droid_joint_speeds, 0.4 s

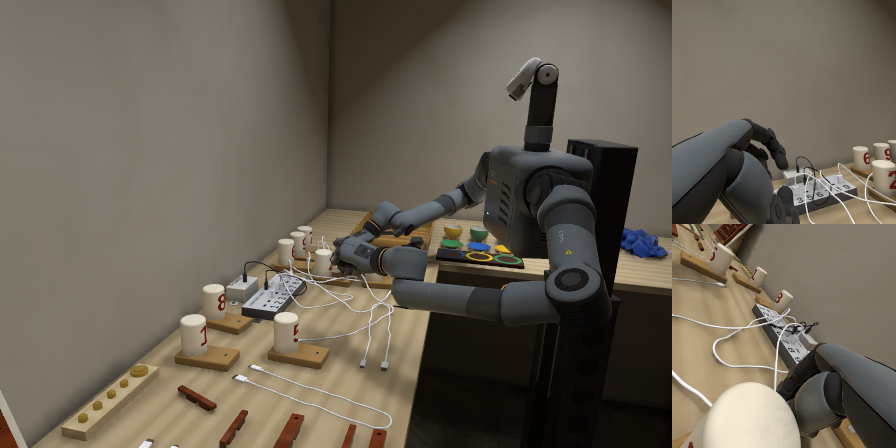R joints -6 66 -25 127 32 -35 28, 502 -235 47, 19 12 -97, 88 43 23, 0, tips 18 42 123, 24 54 125, 6 60 125, -14 43 56. L joints 12 68 -38 117 -53 0 145, 520 84 185, 28 -70 -65, -82 18 -54, 9, tips 17 -28 107, 25 -64 109, 6 -43 75, -13 -40 67. Torso joints 695. Base. Camera 553 1278 607, 0 -97 -26, -100 0 3

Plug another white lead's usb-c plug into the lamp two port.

[0.00, 0.00, 0.00, 0.00, 0.00, 0.00, 0.00, 0.76, -0.003, -0.033, 0.003, 0.003, 0.031, 0.001, 0.000, 0.025, -0.002, 0.000, -0.001, 0.012, 0.00, 0.00, 0.00, 0.00, 0.00, 0.00, 0.00, 0.90, 0.000, 0.000, 0.000, 0.000, 0.000, 0.000, 0.000, 0.000, 0.000, 0.000, 0.000, 0.000, 0.000, 0.000, 0.000, 0.000]
